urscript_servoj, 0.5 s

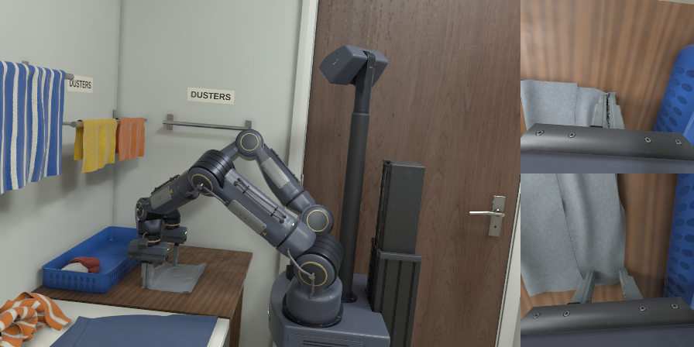R joints -6 45 -3 85 -22 53 -72, 540 -180 14, 1 0 -100, 100 0 1, 39. L joints -12 57 15 75 -36 62 133, 546 22 14, 1 0 -100, 100 1 1, 2. Torso joints 420. Base. Camera 131 1373 552, 8 -99 -13, -99 -9 8
servoj([-0.1121, 0.7909, -0.0561, 1.4814, -0.3889, 0.9264, -1.2510]) # right
rq_move(166) # right
servoj([-0.2130, 0.9974, 0.2612, 1.3085, -0.6297, 1.0743, 2.3147]) # left
rq_move(250) # left
set_torso([0.420])
set_base([0.000, 0.000, 0.0000])

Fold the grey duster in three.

servoj([-0.1152, 0.7697, -0.0611, 1.5369, -0.3959, 0.8918, -1.2377]) # right
rq_move(187) # right
servoj([-0.2115, 1.0021, 0.2597, 1.3111, -0.6307, 1.0698, 2.3146]) # left
rq_move(255) # left
set_base([0.000, 0.000, 0.0001])
